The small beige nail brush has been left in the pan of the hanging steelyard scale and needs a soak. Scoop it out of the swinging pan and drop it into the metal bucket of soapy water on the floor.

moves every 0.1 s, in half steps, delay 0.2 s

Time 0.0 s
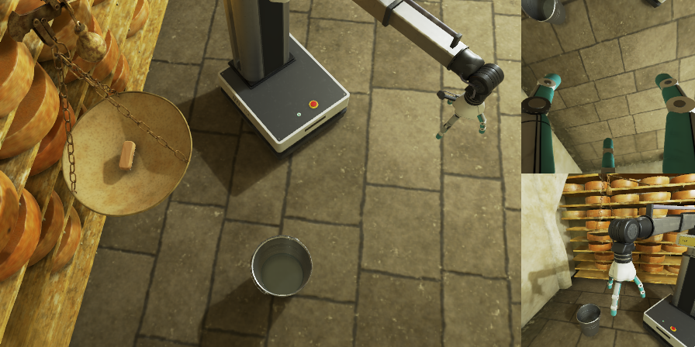C567 R648850443500600500581500559142t500418647i571541647m429541647e632789462

hold
R500496500
R500482500e500484500
R500466500e500466500
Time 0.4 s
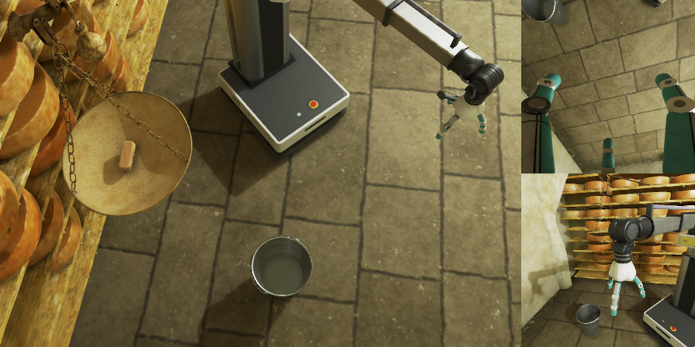C567 R648850443500600500581500559142t500418647i571541647m429541647e632788462

R500452500e500458500
R500442500e500454500
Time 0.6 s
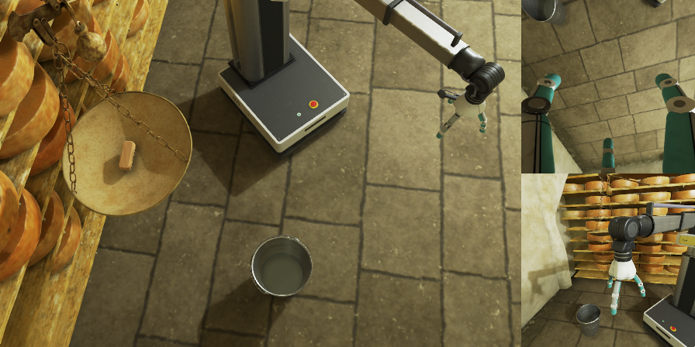C567 R648847443500600500581500559142t500418647i571541647m429541647e632785462

R500442500e500454500
R500442500e500456500
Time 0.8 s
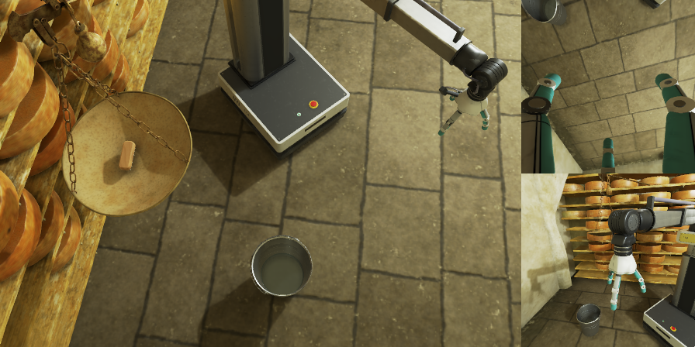C567 R648842443500600500581500559142t500418647i571541647m429541647e632780462

R500442500e500456500
R500444500e500456500
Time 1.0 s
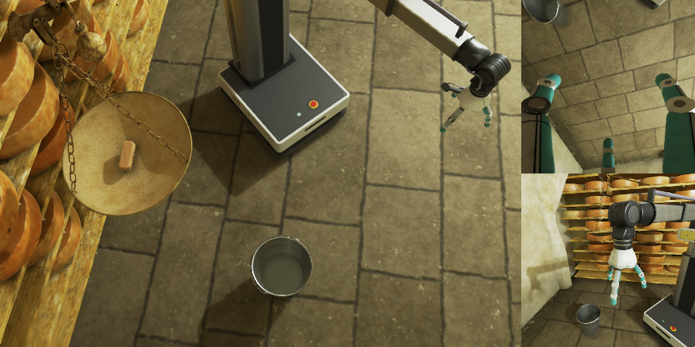C567 R648837443500600500581500559142t500418647i571541647m429541647e632775462

R500450500e500456500
R500466500e500466500
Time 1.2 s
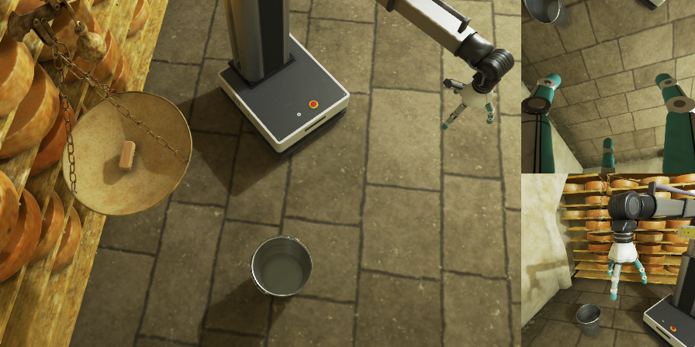C567 R648832443500600500581500559142t500418647i571541647m429541647e632770462

hold
hold
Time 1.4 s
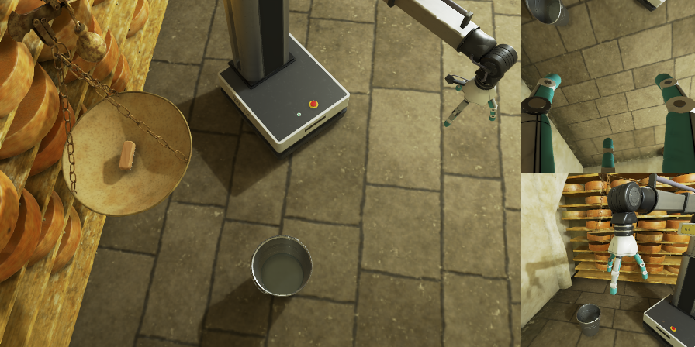C567 R648827443500600500581500559142t500418647i571541647m429541647e632766462

hold
hold
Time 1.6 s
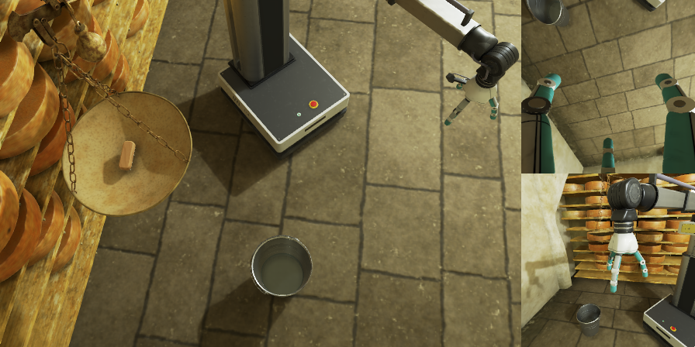C567 R648827443500600500581500559142t500418647i571541647m429541647e632766462

R486498495495504497500t500501500i499500500m501500500
R474498489490510490500t500504500i496498500m504498500
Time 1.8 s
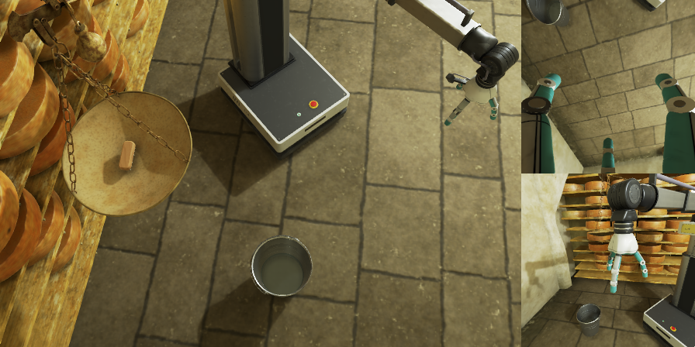C567 R648827443500600500581500559142t500418647i571541647m429541647e632766462

R460496487484516484500t500508500i494496500m506496500
R453494484481520482500t500510500i492495500m508495500
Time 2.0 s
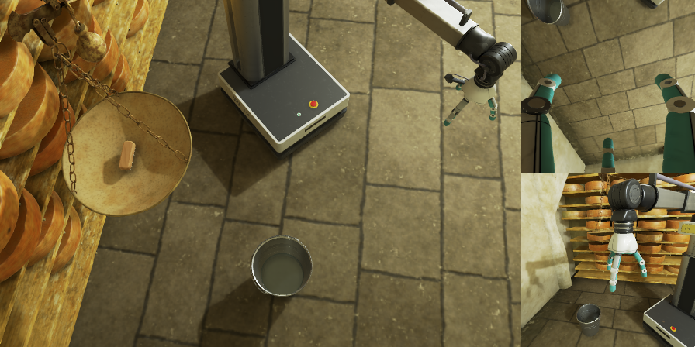C567 R646827442503600496582500557142t500420647i569540647m431540647e628766464

R446492482481524482500t500510500i492495500m509495500
R439490480482526480500t500508500i491495500m509495500
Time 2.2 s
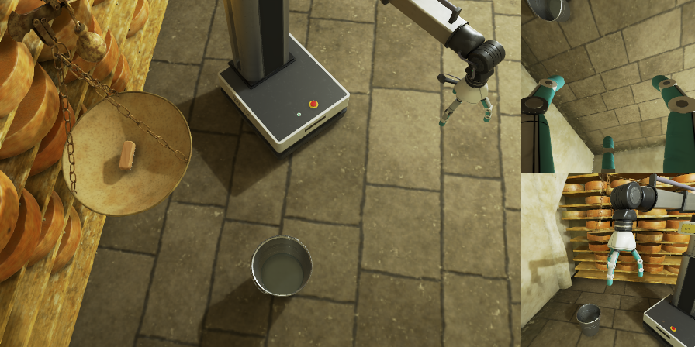C567 R641827440509599489586498551131t500427647i564537647m436537647e620766467

R436486480480526479500t500506500i491495500m509495500
R430484481482528480500t500505500i491495500m509495500
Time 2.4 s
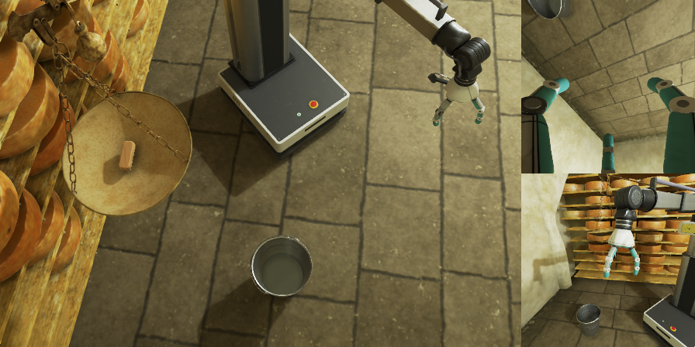C567 R635825438514597482590495542119t500433647i558534647m442534647e611766469

R429484483484530481500t500505500i491495500m509495500
R426484480488532482500t500507500i491495500m509495500
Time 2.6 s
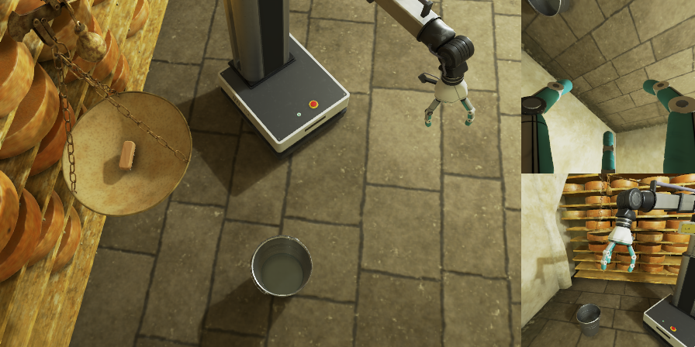C567 R628824436519594473594490533108t500436647i553531647m447530647e602766473

R425486482491534482500t500508500i491495500m508495500
R422486483493534483500t500508500i497498500m504498500
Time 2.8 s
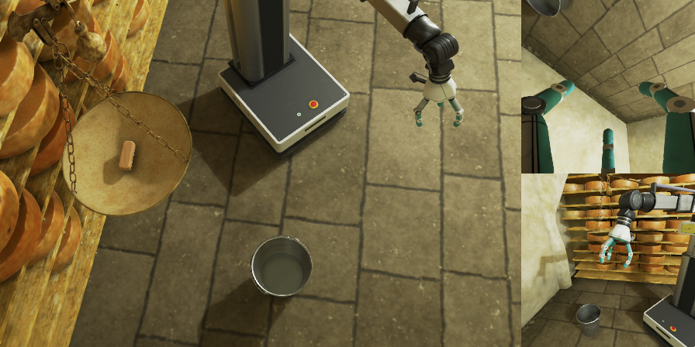C567 R620822433522592467596485523097t500440647i547527647m453527647e593766475

R420486486494534484500t500508500i497498500m503498500
R420488486494534484500t500498499i496498499m503498499
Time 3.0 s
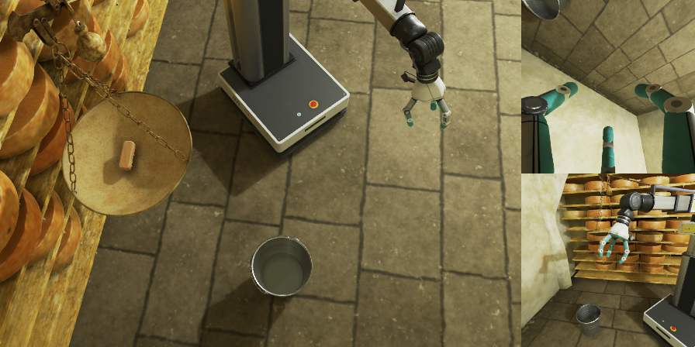C567 R612820431524589461597479511088t500445647i543525647m457525647e585766477

R420490486497536483500t500507499i483490497m517490497
R420492489499536484500t500500499i499500500m501500500
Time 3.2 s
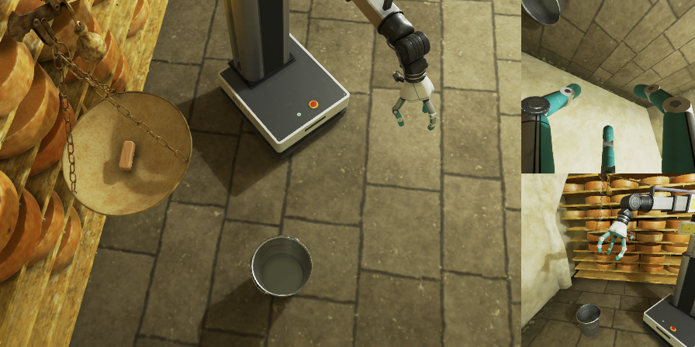C567 R603819430524587457596473499084t500448647i542524647m458524647e577766479

R420494489500536486500t500504500
R419496490501536484500t500503501i506504501m494504501
